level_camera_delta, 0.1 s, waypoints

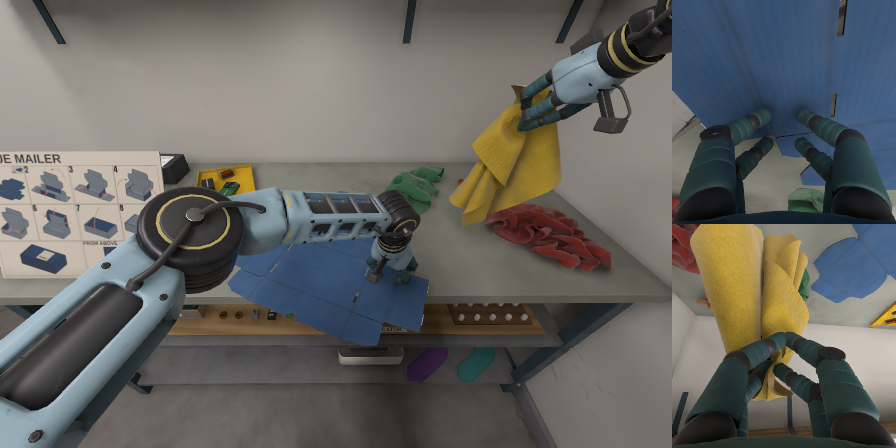R 342 147 472, -11 73 68, -99 0 -16, 0, tips 19 -3 131, 19 6 133, -19 -5 128, -19 -18 134. L 133 487 394, 15 96 23, -82 -1 57, 25, tips 18 20 131, 19 -21 131, -19 -20 132, -19 20 131. Base. Camera 1329, 0 65 76, 100 0 0

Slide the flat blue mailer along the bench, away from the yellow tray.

R499537549500497499500t500525483i500461470m500473478r500545471 L501506501501500498485t499498500i500505499m500499499r500500500 B500500500
